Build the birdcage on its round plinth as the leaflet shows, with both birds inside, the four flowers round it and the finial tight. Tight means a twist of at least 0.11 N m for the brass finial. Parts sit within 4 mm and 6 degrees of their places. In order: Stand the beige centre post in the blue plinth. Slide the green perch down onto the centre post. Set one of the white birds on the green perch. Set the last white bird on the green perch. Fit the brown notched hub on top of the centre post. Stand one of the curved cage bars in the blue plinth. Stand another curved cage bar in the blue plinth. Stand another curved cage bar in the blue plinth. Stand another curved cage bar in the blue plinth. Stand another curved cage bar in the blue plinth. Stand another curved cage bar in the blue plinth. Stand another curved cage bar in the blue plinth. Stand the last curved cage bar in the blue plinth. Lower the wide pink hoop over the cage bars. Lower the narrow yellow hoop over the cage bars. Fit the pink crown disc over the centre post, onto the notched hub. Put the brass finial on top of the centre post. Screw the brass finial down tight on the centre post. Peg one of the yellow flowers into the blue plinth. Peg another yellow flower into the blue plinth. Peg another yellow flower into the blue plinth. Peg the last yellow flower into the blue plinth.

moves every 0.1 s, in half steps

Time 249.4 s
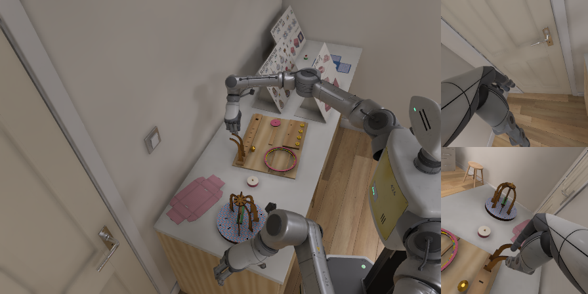C546 R499775539513599495468500405005t516535635i517566635m507547580r489543571e578710540 L498722345500600500597500523104t509510633i525388635m506387635r489387631e554693269

hold
hold
hold
R502512496
R502528496500498500500
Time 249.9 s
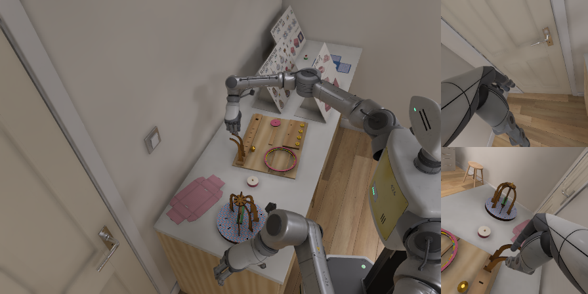C546 R499777538513599495468500405005t516535635i517566635m507547580r489543571e578710540 L498722345500600500597500523104t509510633i525388635m506387635r489387631e554693269

R502532498
R502526498e487510489
R502514498
R504502498
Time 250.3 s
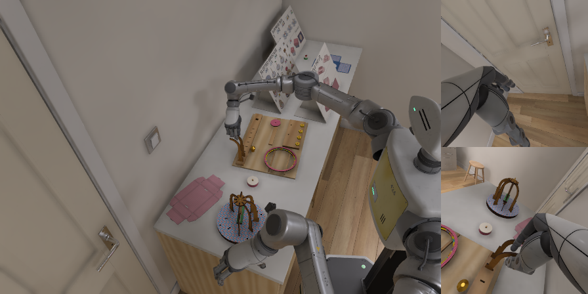C546 R499783538513599495468500405005t516535635i517566635m507547580r489543571e577713539 L498722346500600500597500523104t509510633i525388635m506387635r489387631e554693269

hold
hold
hold
Rt501505500i501497500
Rt501506500i501495500
